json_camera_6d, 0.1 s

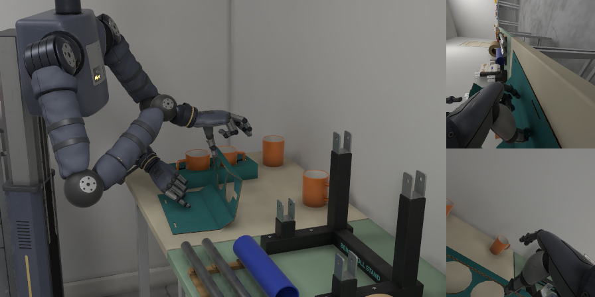R 22 -18 1784, 49 78 39, 84 -54 3, 96, tips 15 -9 124, 24 102 125, 6 102 125, -10 41 66, -21 39 60. L -117 156 1921, 70 61 36, -25 -26 93, 44, tips 9 -7 123, 15 -89 124, 6 -43 74, -10 -40 66, -22 -39 60. Base. Camera 1622, 0 -95 -32
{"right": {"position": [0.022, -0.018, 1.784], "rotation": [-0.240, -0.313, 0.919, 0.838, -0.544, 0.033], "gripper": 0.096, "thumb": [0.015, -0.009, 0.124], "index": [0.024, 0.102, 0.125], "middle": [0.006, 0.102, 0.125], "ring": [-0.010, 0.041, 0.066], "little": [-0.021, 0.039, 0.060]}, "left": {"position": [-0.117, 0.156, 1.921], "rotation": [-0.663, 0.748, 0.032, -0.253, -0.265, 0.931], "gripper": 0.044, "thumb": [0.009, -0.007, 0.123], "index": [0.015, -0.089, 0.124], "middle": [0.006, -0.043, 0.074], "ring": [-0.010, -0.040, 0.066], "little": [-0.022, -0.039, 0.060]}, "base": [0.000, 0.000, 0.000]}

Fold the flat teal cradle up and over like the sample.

{"right": {"position": [0.045, -0.016, 1.802], "rotation": [-0.239, -0.312, 0.920, 0.904, -0.416, 0.094], "gripper": 0.096, "thumb": [0.015, -0.009, 0.124], "index": [0.024, 0.102, 0.125], "middle": [0.006, 0.102, 0.125], "ring": [-0.010, 0.041, 0.066], "little": [-0.021, 0.039, 0.060]}, "left": {"position": [-0.117, 0.160, 1.925], "rotation": [-0.685, 0.726, 0.056, -0.252, -0.308, 0.917], "gripper": 0.039, "thumb": [0.013, -0.010, 0.123], "index": [0.025, -0.085, 0.125], "middle": [0.006, -0.043, 0.074], "ring": [-0.010, -0.040, 0.066], "little": [-0.021, -0.039, 0.060]}, "base": [0.000, 0.000, 0.000]}
